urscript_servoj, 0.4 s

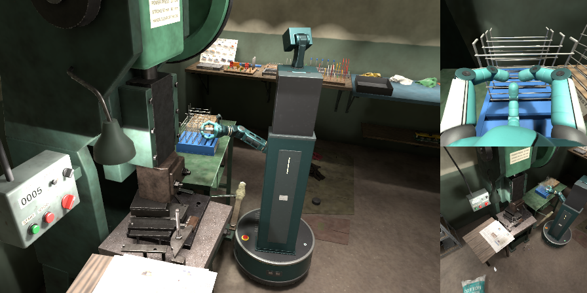R joints -82 -1 116 80 -37 51, 76 517 932, 8 99 -10, 85 -12 -51, 18, tips 0 -18 136, 16 9 137, -14 8 137. Torso joints 545. Base. Camera -1635 204 1754, 88 10 -47, 12 -99 3
servoj([-1.4396, -0.0134, 2.0273, 1.4008, -0.6422, 0.8896])
rq_move(225)
set_thumb([0.000, -0.018, 0.136])
set_index([0.016, 0.009, 0.137])
set_middle([-0.014, 0.008, 0.137])
set_torso([0.545])
set_base([0.000, 0.000, 0.0000])

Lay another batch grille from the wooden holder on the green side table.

servoj([-1.4374, -0.0534, 2.0836, 1.3836, -0.6478, 0.9089])
rq_move(228)
set_thumb([0.000, -0.016, 0.136])
set_index([0.014, 0.008, 0.137])
set_middle([-0.013, 0.008, 0.137])
set_base([0.000, 0.000, 0.0004])
